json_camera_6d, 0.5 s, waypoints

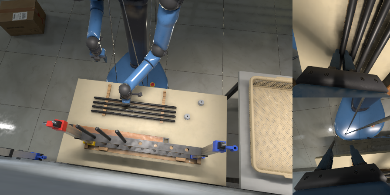R -311 -261 1449, 2 27 96, 100 4 -4, 54. L -124 30 1468, 2 34 94, -14 93 -33, 15. Base. Camera 2010, -2 -33 -94
{"right": {"position": [-0.311, -0.261, 1.449], "rotation": [0.052, -0.962, 0.270, 0.998, 0.043, -0.038], "gripper": 0.054}, "left": {"position": [-0.124, 0.030, 1.468], "rotation": [0.990, 0.122, -0.065, -0.137, 0.932, -0.334], "gripper": 0.015}, "base": [0.000, 0.000, 0.000]}

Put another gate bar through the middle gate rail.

{"right": {"position": [-0.311, -0.261, 1.449], "rotation": [0.052, -0.962, 0.270, 0.998, 0.043, -0.038], "gripper": 0.054}, "left": {"position": [-0.110, 0.022, 1.298], "rotation": [0.979, -0.046, 0.198, 0.137, 0.869, -0.476], "gripper": 0.000}, "base": [0.000, 0.000, 0.000]}
